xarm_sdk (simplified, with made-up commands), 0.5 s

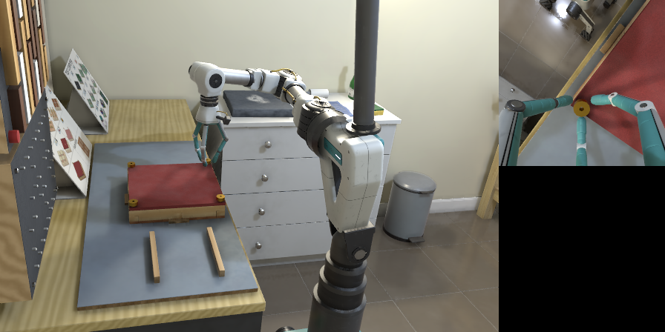R 352 -437 81, 0 0 -100, 99 11 0, 34, tips 0 -23 200, 20 12 199, -20 11 200. Base. Camera 617 1049 784, -24 -87 -43, -97 24 7
arm.set_servo_cartesian([352.2, -437.3, 81.3, -180.0, 0.0, 96.5])
arm.set_gripper_position(163)
arm.move_thumb(0.0, -23.2, 199.7)
arm.move_index(20.1, 11.7, 199.4)
arm.move_middle(-20.2, 11.3, 199.9)
base.move(0.0, 0.0, 0.0)

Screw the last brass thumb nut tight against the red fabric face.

arm.set_servo_cartesian([352.4, -437.7, 81.0, -180.0, 0.0, 96.4])
arm.set_gripper_position(30)
arm.move_thumb(0.0, -9.7, 197.2)
arm.move_index(7.5, 4.6, 196.4)
arm.move_middle(-5.2, 2.9, 196.1)
